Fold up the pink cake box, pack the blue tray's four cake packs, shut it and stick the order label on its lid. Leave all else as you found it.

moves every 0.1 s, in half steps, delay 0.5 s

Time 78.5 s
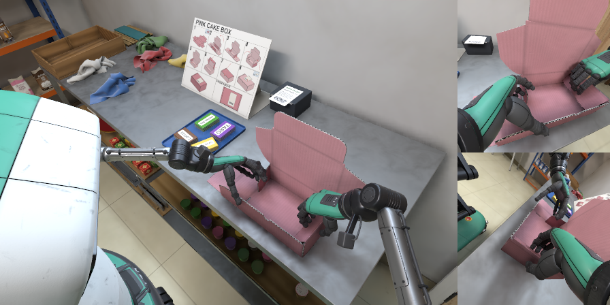C545 R537665343500600500422499563028t516528623i521571625m504571625r488569621l472569609e546621248 L499659372552570452430503428093t515509624i521406625m510396624r486406621l473409609e371622377

Rm500498499l500499500
R504500498500498500500t500504499i500494499m500497499l500498500
R504502498t500505499
R506506498500498500500t500506499i500493499m500497500
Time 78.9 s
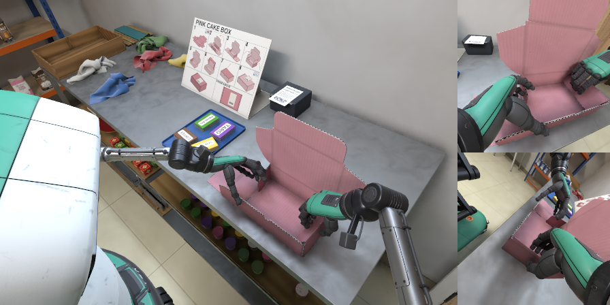C545 R537665343500600500422500563024t515530623i521569625m504569625r488569621l472566609e546621248 L499659372552570452430503428093t515509624i521406625m510396624r486406621l473409609e371622377

R506508500t500505499i500492499
R506508500t500506498i500491498m500496499l501499500
Rt500506498i500490498 Lm497505501
R504512500498500500500t500507498m501496499 L500512500t500501500i500496499m498502500r501499500l500494498
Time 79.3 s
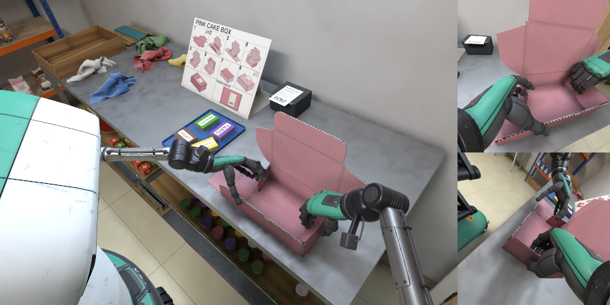C545 R537665342500600501421499562020t516532623i521568625m504567625r488569621l472565609e546621248 L499659372552570452430503428093t515509624i521406625m510396624r486406621l473409609e371622377

R504518500t500508497i499490497r500499500 L500508500t500507498i500487497m497495499r501489499l499486493
R504522498t500509497i499490497m500496499 L500496500t500510495i500482495m497491497r501487498l500484491
R504526498t500510497i499490497 L500480502t500510495i500484495m496491497r501488498
R504528500t501511497r500499500 L502450504m496493497r502487496l500492494
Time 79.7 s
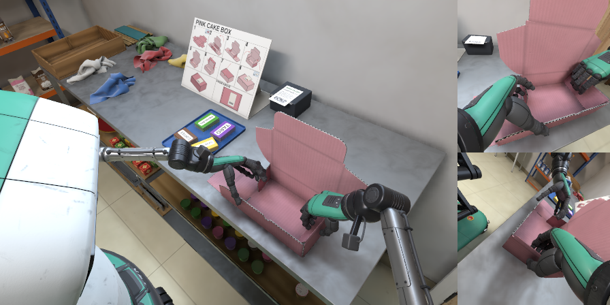C545 R538666342500600501421499561018t516534623i521568626m504567625r488569621l473564609e546621248 L499660372552570452430503428093t515509624i521406625m510396624r486405621l473409609e371622377

R504528500t501512496i500491498m500497499 L504428500t500498501i500500501m494501501r501504501l500502502e501470514
R502524498t501513496i500490498r500499500l500499500 L509440475498512494500t500491504i500508504m497510504r500507502l500507505
Rt500514495i500489497m500496499r500498500 L515468447497524488500t500491504i500513505m498512504l500510506
L520488431495532484500t500489504i500513504m500512503r500507501l500510505
